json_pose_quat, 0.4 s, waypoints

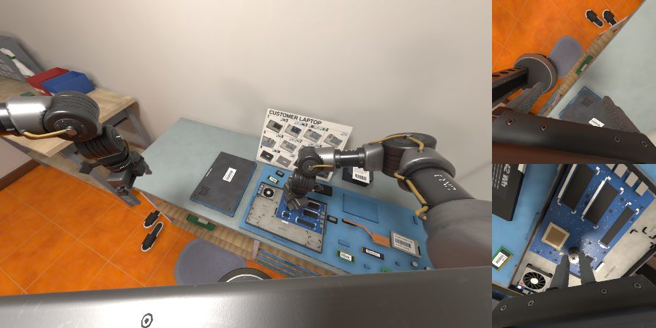R 433 -220 887, 0 1 -100, -94 -34 0, 18. L 440 339 1090, 0 0 -100, 100 0 0, 110. Base. Camera 126 -7 1581, 62 -3 -78, -5 -100 0
{"right": {"position": [0.433, -0.220, 0.887], "rotation": [0.002, -0.820, 0.573, 0.002], "gripper": 0.018}, "left": {"position": [0.440, 0.339, 1.090], "rotation": [0.000, -0.707, -0.707, -0.001], "gripper": 0.110}, "base": [0.000, 0.000, 0.000]}

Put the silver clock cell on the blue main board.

{"right": {"position": [0.433, -0.221, 0.877], "rotation": [0.003, -0.820, 0.573, 0.001], "gripper": 0.010}}
